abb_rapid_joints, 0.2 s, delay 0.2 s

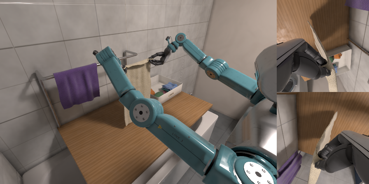R joints 105 11 -34 31 75 -88 139, 712 -112 478, 50 86 -8, -4 -7 -100, 0, tips 14 36 125, 22 49 125, 5 48 126. L joints 105 10 -33 30 74 -88 138, 713 111 478, 50 -86 -8, 4 -7 100, 0, tips 14 -38 125, 21 -50 126, 4 -49 126. Torso joints 305. Base. Camera 109 539 762, 64 -57 -51, -67 -74 -1
T_ROB_R: MoveAbsJ [104.6,10.9,-33.6,31.1,74.9,-88.1,138.8], vmax, fine, tool0;
T_ROB_R: g_MoveTo 0.0;
T_ROB_R: Set_thumb [14.1,36.4,124.9];
T_ROB_R: Set_index [22.3,48.6,125.1];
T_ROB_R: Set_middle [4.8,48.2,126.0];
T_ROB_L: MoveAbsJ [105.0,10.2,-32.6,29.5,74.1,-88.3,137.9], vmax, fine, tool0;
T_ROB_L: g_MoveTo 0.0;
T_ROB_L: Set_thumb [13.6,-37.7,125.2];
T_ROB_L: Set_index [20.8,-50.3,125.6];
T_ROB_L: Set_middle [4.0,-49.2,126.4];
Set_torso [305.4];
Set_base [0.0,0.0,0.0];

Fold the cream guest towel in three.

T_ROB_R: MoveAbsJ [95.5,16.2,-33.5,50.7,74.7,-90.9,147.9], vmax, fine, tool0;
T_ROB_R: Set_thumb [16.0,50.3,120.5];
T_ROB_R: Set_index [20.4,39.1,120.6];
T_ROB_R: Set_middle [4.9,42.7,123.2];
T_ROB_L: MoveAbsJ [95.6,15.6,-32.4,49.8,73.9,-91.5,147.1], vmax, fine, tool0;
T_ROB_L: Set_thumb [16.5,-52.7,120.4];
T_ROB_L: Set_index [19.8,-40.3,122.0];
T_ROB_L: Set_middle [4.6,-43.2,123.2];
Set_base [0.3,0.0,0.0];
